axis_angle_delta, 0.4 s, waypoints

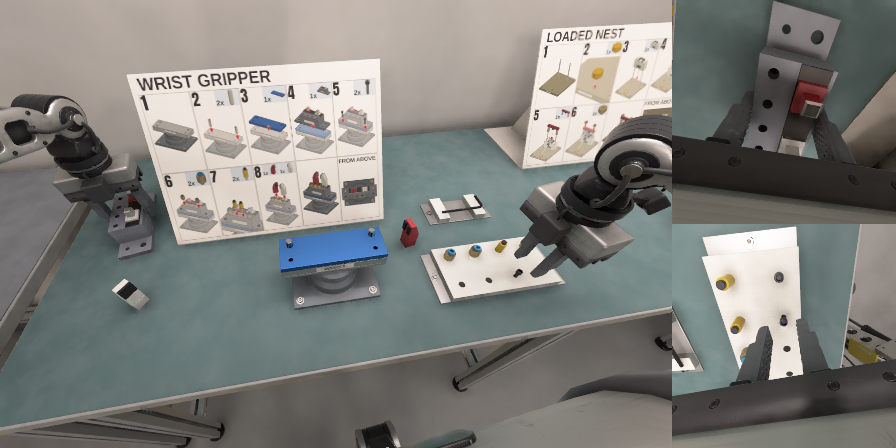R 280 -383 929, 0 0 -100, -100 -7 0, 27. L 577 300 894, 0 0 -100, 13 -99 0, 58. Base. Head -13 50. Camera 115 -18 1309, 63 -15 -76, -23 -97 0

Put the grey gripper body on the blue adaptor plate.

left position: -0.8 -0.8 13.7; rotation: 0.01 -0.01 1.00 6.6; gripper: 4.8
base: 0.0 0.0 0.0
